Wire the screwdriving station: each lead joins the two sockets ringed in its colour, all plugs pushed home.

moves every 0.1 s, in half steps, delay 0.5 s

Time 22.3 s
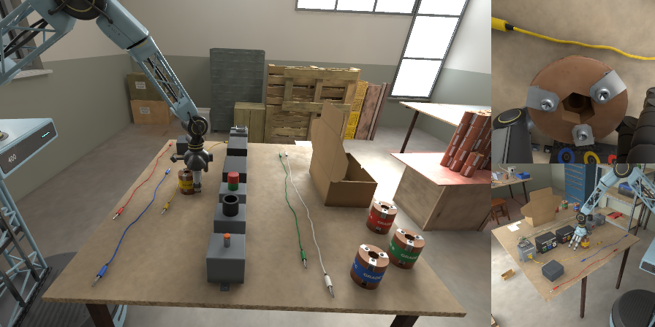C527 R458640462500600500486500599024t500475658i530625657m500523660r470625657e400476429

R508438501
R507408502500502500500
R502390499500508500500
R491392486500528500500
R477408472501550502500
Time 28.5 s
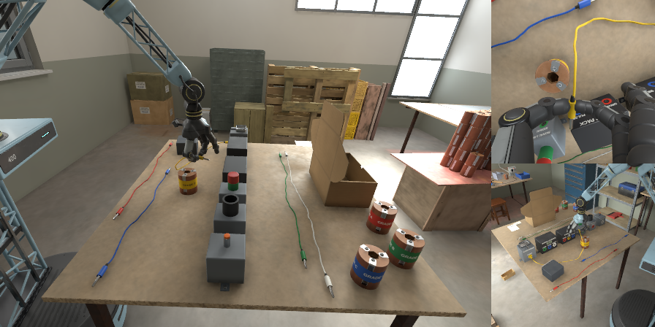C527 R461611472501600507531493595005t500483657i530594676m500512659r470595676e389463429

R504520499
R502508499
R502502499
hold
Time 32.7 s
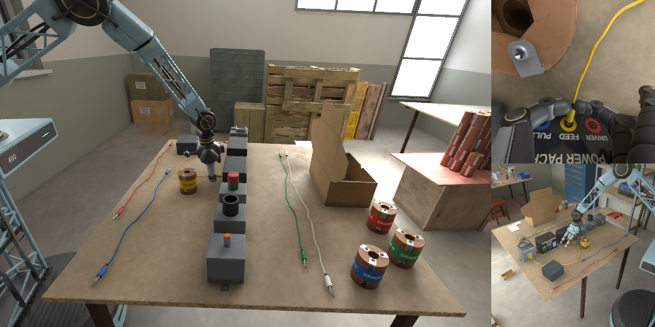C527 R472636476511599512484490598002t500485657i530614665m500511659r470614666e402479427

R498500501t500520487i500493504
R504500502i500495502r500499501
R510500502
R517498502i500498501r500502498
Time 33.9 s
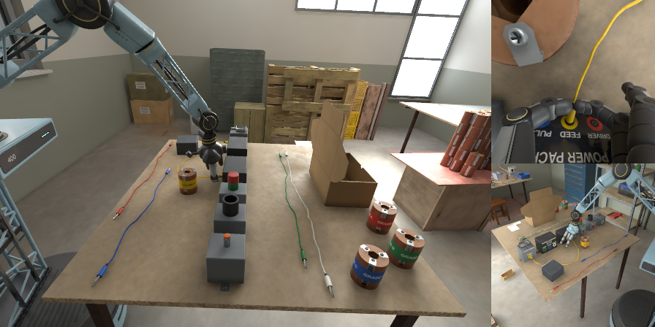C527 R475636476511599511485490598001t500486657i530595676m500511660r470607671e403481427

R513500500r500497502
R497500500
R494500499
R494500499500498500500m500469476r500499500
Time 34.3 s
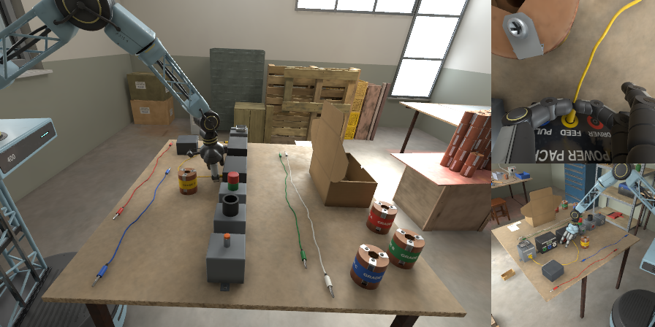C527 R475636476511599511485490598001t500487657i530595676m500511660r470604672e403481427

Rt500513491i500508496m500477483r500506496
R499500498t500499498i500517491m500496494r500516489
Rt500489502i500528482m500510500r500517488
R496500498t500488502m500513500r500515489
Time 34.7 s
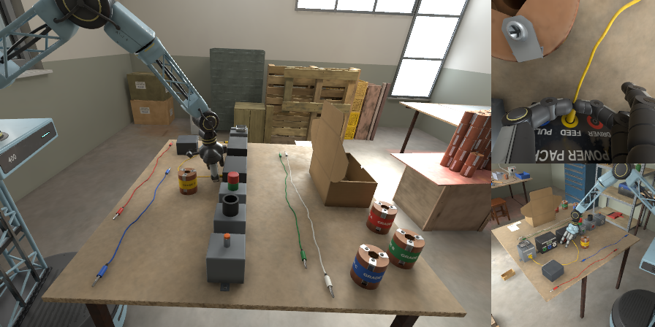C527 R475636476512599512485490598001t500487657i530595676m500511660r470601674e403480427

R493498498t500488502i500512491m500514501r500512491
Rt500494500i500505495m500507501
R497494500t500498499m500501500
R494488499500498500500t500501499
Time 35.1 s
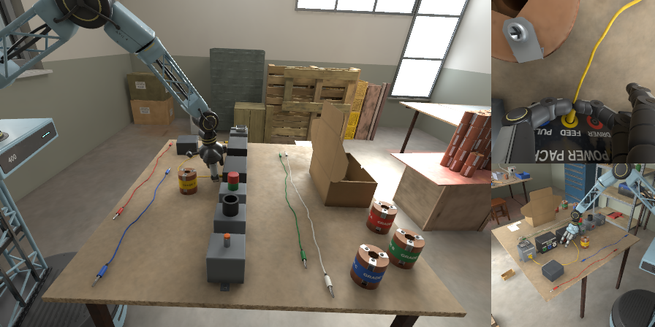C527 R475636476512599512485490598005t500484657i530611668m500512658r470613666e403480427

R480468501500492500500t500501500
R461448503498484501500i500501499m500499500
R439436511497466503500
R421434521494448505500
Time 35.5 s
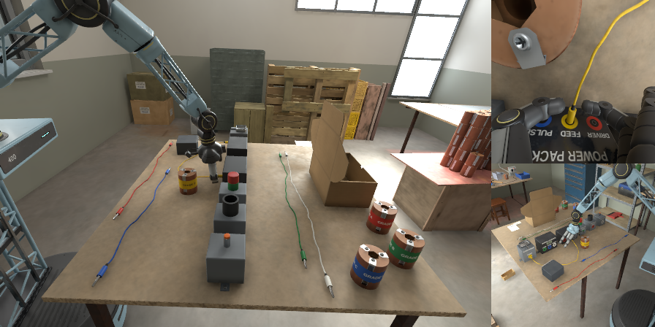C527 R474635476512599512484490598027t500474658i530623658m500524660r470624657e402479427

R414448524494440505500
R412464526494438505500
R414482524493436504500
R414494527493436504500e485484507
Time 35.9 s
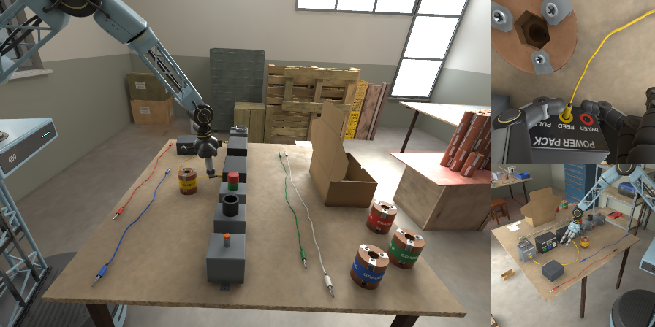C527 R466626477510599512471491595024t500475658i530624657m500523660r470624657e396471423

R414510527493438504500
R416522527491438502500
R418536526492438499500
R417546525492438499500
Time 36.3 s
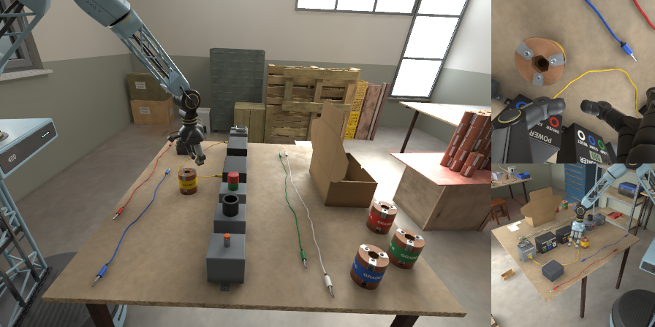C527 R448618482503599510433495574024t500475658i530624657m500522660r470624657e390463419

R418558523493442501500
R425562523494450499500
R449552516497468500500
R471536509499486498500
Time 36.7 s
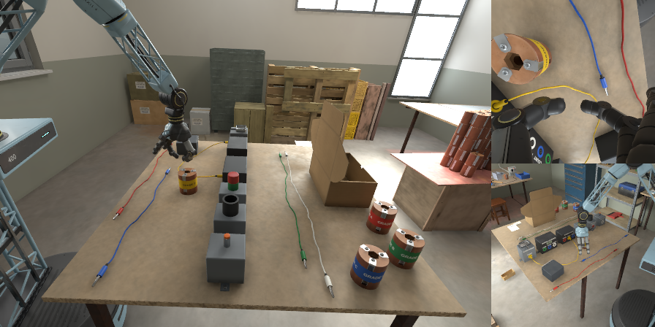C527 R430622487500600504407498536024t500475658i530624657m500522660r470624657e389462424

R490520500500496500500
R496508501
R500502500500500500500
R499500498
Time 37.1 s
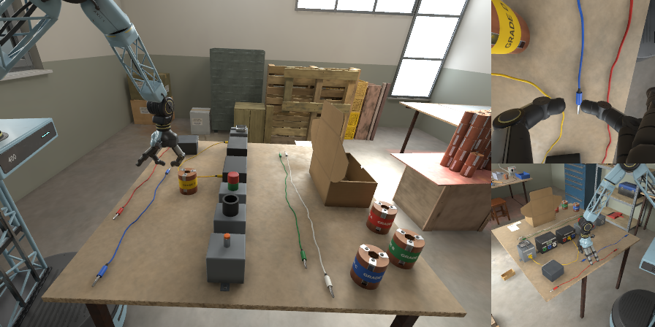C527 R415634492500600500400500501024t500475658i530624657m500522660r470624657e391466434

hold
hold
hold
R501516504500504500500
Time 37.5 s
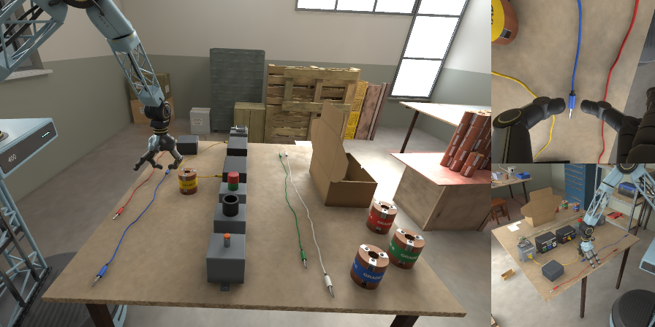C527 R413637492500600500400500499024t500475658i530624657m500522660r470624657e391468437

R501534507500506500500
R499538506500506500500
R500530503t500501500m500499500
R500516500t500504500m500496500
R500510500
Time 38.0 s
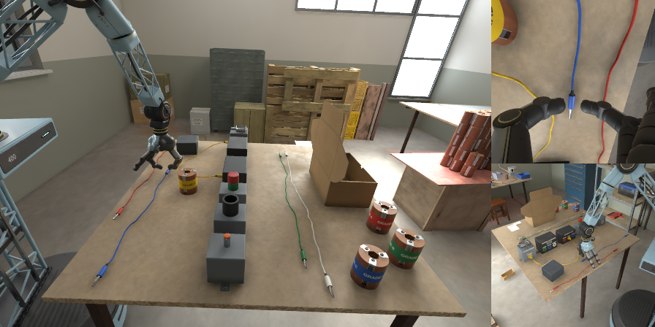C527 R413637492500600500400500499024t500475658i530624657m500522660r470624657e392468437

Rt500504500m500496500
Rm500496501
Rt500503501m500496501
Rm500496501
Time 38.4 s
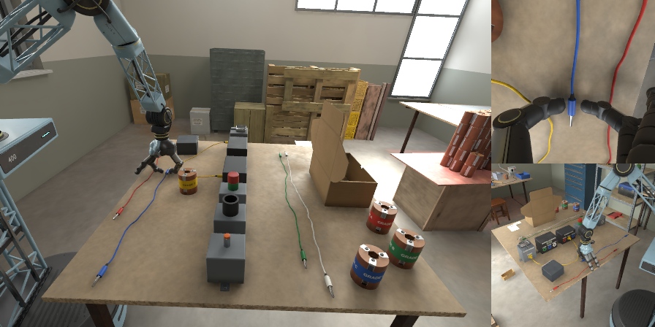C527 R413644493500600500400500503023t500476658i530624657m500522660r470624657e394472442

Rt500503501m500496501
Rt500504500m500495500
Rt500499500m500499500
Rt500506496i500497503m500488493r500497503
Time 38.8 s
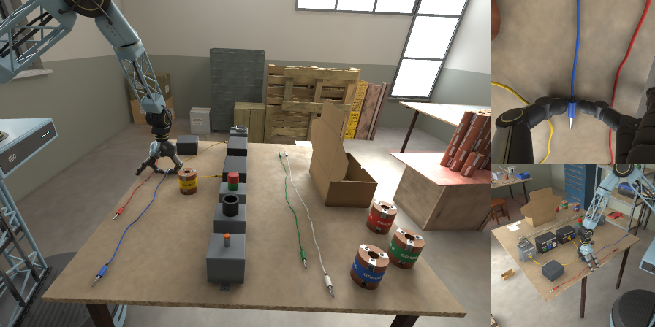C527 R413644493500600500400500503015t500479657i530624657m500517659r470624657e394472442

Rt500514491i500495505m500477485r500493505
Rt500519487i500493506m500470478r500493506
R500498500t500519489i500492506m500472480r500492506
R508478504500502500500t500520489i500492506m500471480r500492506
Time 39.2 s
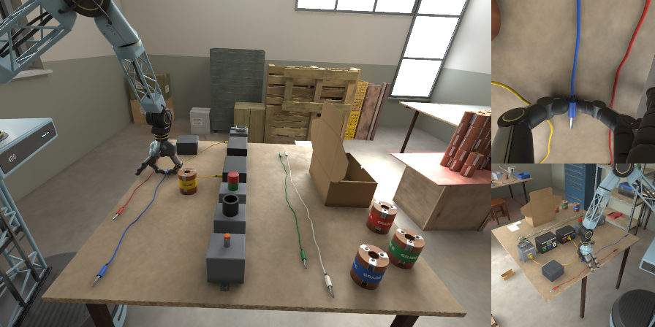C527 R413644493500600500400500503010t500481658i530624657m500514660r470624657e394472442

R520456512500510500500i500492506r500492506
R539436525500526500500i500492505r500492505
R556426540501542502500i500492505r500492505
R568426548501554502500i500492505r500492505
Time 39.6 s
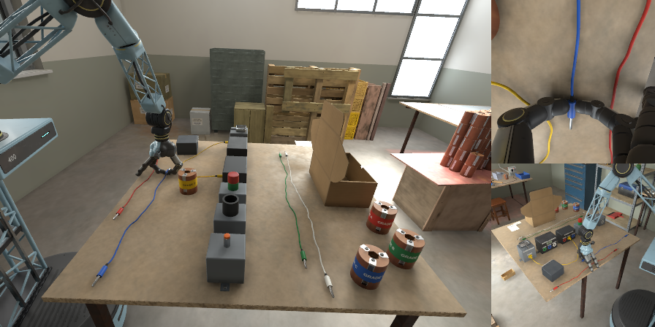C527 R413644493500600500400500503006t500483656i530620661m500511658r470621660e394473442

R571434548501560504500i500492505m500470478r500492505
R572446550501562504500i500492505r500492505
R573458548503562503500i500491504r500492504
R572470550504562502500i500493503r500493504
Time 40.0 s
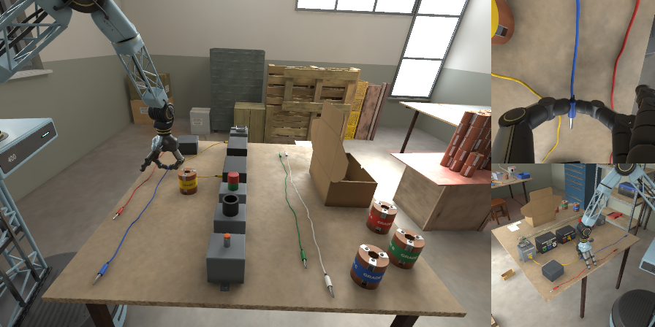C527 R419634496499600500401499516005t500484657i530611668m500512659r470611667e392468437

R573480548504562502500
R576492551503560500500i500497501r500496502
R579504554503560500500
R579524554504560499500
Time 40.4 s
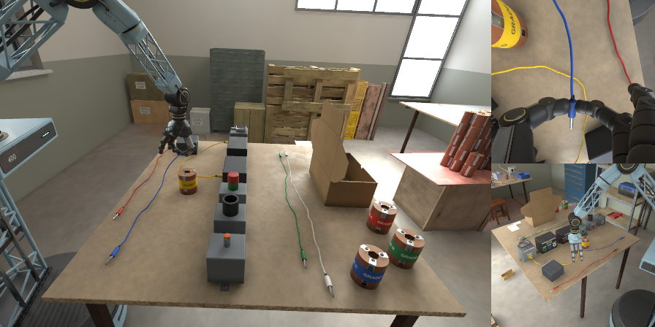C527 R434621507497600502417496556005t500484657i530601673m500512659r470602673e391469439

R576544549504560499500
R560568539504554499500
R546580527504546499500
R533564515503528497500
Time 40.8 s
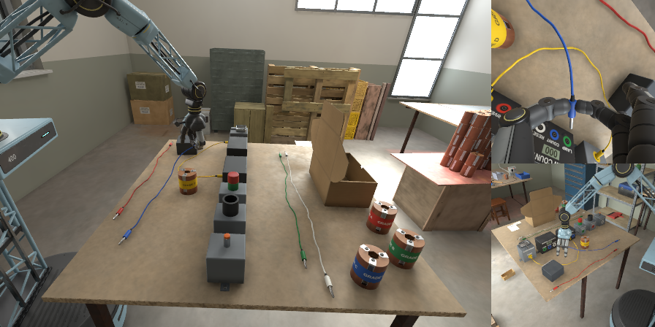C527 R450618518496600505451494587005t500484657i530595676m500512659r470596676e395476447

R525538505502512496500
R514516501
R507506499502500499500
hold
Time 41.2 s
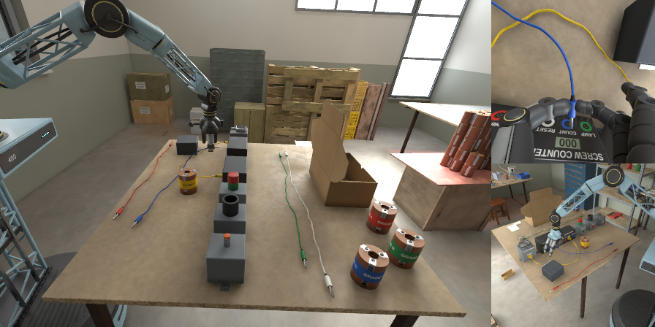C527 R464628528498600509491491599005t500484657i530594676m500512659r470594677e400490458

R499502498
hold
hold
hold
